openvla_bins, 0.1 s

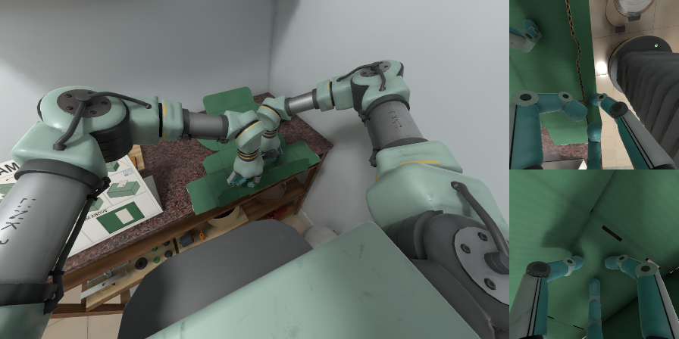R 52 -41 743, -1 61 79, 52 67 -52, 38, tips 0 -27 145, 22 14 144, -23 14 144. L -18 49 605, 0 62 79, 79 49 -38, 9, tips 0 0 148, 17 -9 108, -16 -9 108. Base. Head -24 51. Camera 1392, 0 -62 -78

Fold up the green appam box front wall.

128 128 128 128 128 128 86 128 128 128 128 128 128 128 128 128 128 133 124 128 111 107 19 128 128 128 128 128 128 128 128 128 128 128 128 128 128
